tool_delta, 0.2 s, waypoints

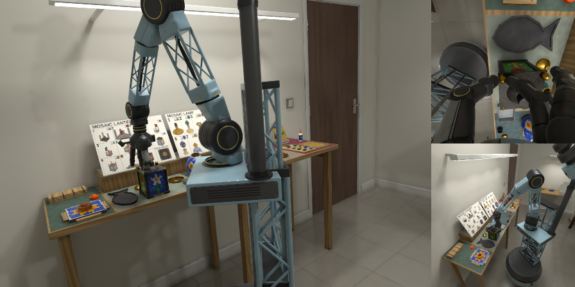R -368 348 1288, -5 100 7, -50 -9 86, 13, tips 0 -20 176, 30 102 172, 0 16 178, -30 103 172. Base. Camera 502, -2 20 98, 100 9 0

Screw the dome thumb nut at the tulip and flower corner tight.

R501500501500492589487t500505498i500500500m500494498r500500500 B500500501
